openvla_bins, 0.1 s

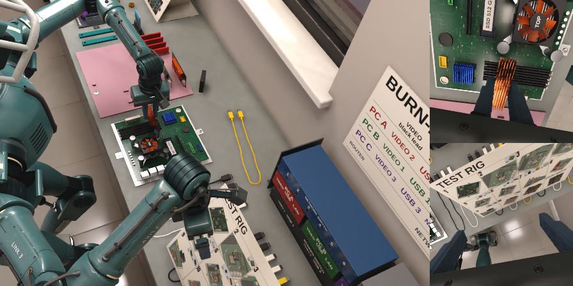R -32 171 878, 6 56 82, 22 80 -56, 110. L -208 -94 1385, -11 59 80, -93 21 -29, 21. Base. Camera 1170, 11 -59 -80

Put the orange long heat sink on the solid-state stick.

128 128 128 128 128 128 255 142 141 121 129 128 126 1 128 128 128
